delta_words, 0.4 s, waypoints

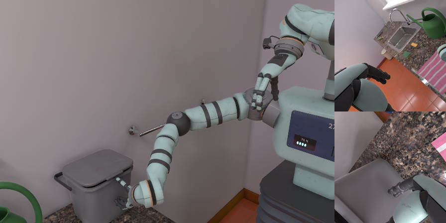R -171 580 789, -74 -5 67, -4 100 3, 75, tips 13 -5 104, 18 80 107, 4 84 105. L 238 197 615, 0 100 0, 72 0 70, 81, tips 13 10 103, 18 -89 104, 3 -89 105. Camera 1635, 0 34 94, 100 0 0

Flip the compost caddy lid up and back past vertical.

R left 1 up 7 away 1 tipnear 2 tipright 2 open 4t500498500i500505498m500501500 L right 0
